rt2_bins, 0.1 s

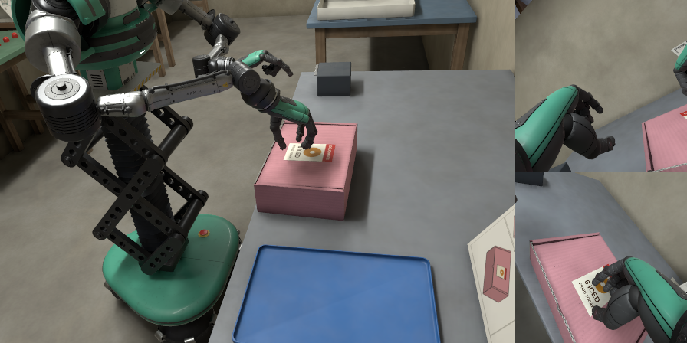R 539 -189 916, -4 7 -100, 84 54 0, 33, tips 9 23 123, 28 70 128, 0 71 129, -13 68 123, -30 69 111. L 482 -2 983, 80 -1 -60, -60 -10 -80, 28, tips 15 -17 124, 15 -77 125, 7 -44 74, -10 -40 66, -21 -40 59. Base. Camera 728 -1054 1442, -26 79 -56, 96 24 -10

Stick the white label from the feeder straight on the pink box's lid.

0 134 114 135 129 123 139 106 129 129 128 128 128 128 128 130 128 128 128 128 128 130 127 128 128 128 128 128 128 165 128 128 128 128 128 128 128 128 128 128 128 128 128 128 128 128 128 128
